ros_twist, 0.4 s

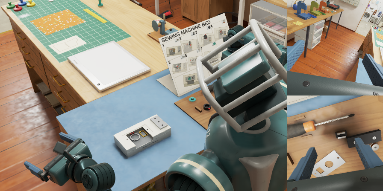R 428 -598 105, 5 -3 -100, -28 -96 1, 72. L 398 415 404, 99 5 -17, 6 -100 7, 110. Base. Camera -286 704 1082, 57 -56 -60, -74 -67 -8

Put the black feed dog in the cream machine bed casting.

right_twist: {linear: {x: 0.001, y: -0.012, z: -0.037}, angular: {x: 0.07, y: 0.08, z: -0.04}}
right_gripper: {position: 0.072}
left_twist: {linear: {x: 0.000, y: 0.000, z: 0.000}, angular: {x: 0.00, y: 0.00, z: 0.00}}
left_gripper: {position: 0.110}
cmd_vel: {linear: {x: 0.000, y: 0.000}, angular: {z: 0.000}}
